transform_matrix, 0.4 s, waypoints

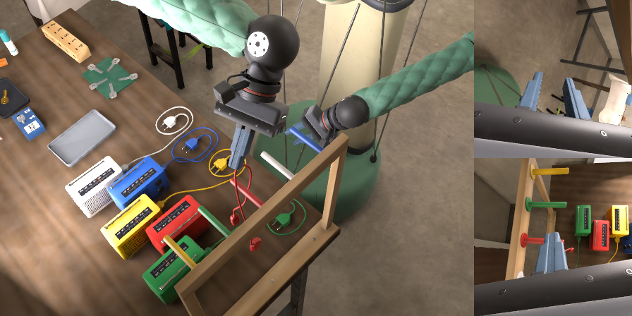R 596 422 1182, 56 26 -79, 42 -91 0, 0. L 269 174 696, 53 -51 -68, 24 -67 70, 32. Camera 808 832 1901, -25 -48 -84, -83 56 -7
right matrix: 0.716 0.423 0.555 0.596 0.334 -0.906 0.260 0.422 0.613 -0.001 -0.790 1.182; gripper: 0.000
left matrix: 0.813 0.240 0.530 0.269 0.533 -0.674 -0.512 0.174 0.234 0.699 -0.676 0.696; gripper: 0.032

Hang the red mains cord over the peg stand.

right matrix: 0.715 0.424 0.555 0.579 0.333 -0.906 0.263 0.449 0.614 -0.003 -0.789 1.175
left matrix: 0.813 0.240 0.530 0.269 0.533 -0.674 -0.512 0.175 0.234 0.699 -0.676 0.696
